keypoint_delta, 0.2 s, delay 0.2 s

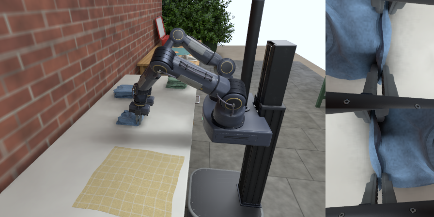R -142 637 1176, -17 99 -4, -97 -16 17, 7. L -160 638 1075, -15 98 10, 97 16 -17, 7. Base. Camera 1457, -1 46 89, 100 3 0

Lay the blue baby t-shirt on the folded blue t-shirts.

R508481500471496504484495502 L508481497471496504485494502
